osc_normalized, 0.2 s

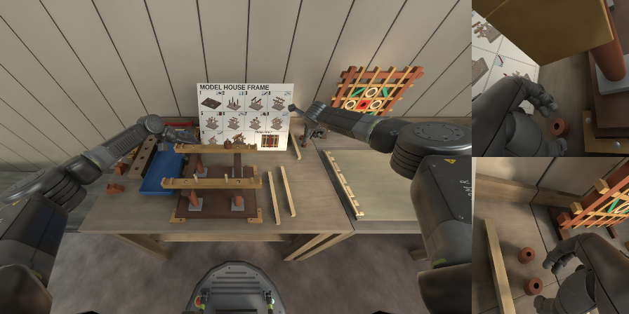R 676 -348 830, 0 0 -100, 70 -71 0, 38, tips 15 20 125, 24 73 125, 6 73 125, -10 40 66, -22 39 60. L 583 198 811, 0 0 -100, -42 91 0, 38, tips 15 -20 125, 24 -73 126, 7 -73 126, -10 -41 66, -21 -39 60. Base. Head 0 45. Camera 108 0 1349, 66 0 -75, 0 -100 0

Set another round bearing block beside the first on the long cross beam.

[0.000, 0.000, 0.000, 0.000, 0.000, 0.000, 0.21, 0.000, 0.000, 0.000, 0.000, 0.000, 0.000, 0.000, 0.000, 0.000, 0.000, 0.000, 0.000, 0.000, 0.000, 0.000, 0.001, -0.001, -0.058, 0.000, 0.000, 0.000, 0.22, 0.000, 0.000, 0.000, 0.000, 0.000, 0.000, 0.000, 0.000, 0.000, 0.000, 0.000, 0.000, 0.000, 0.000, 0.000, 0.000, 0.000, 0.000, 0.000, 0.000]
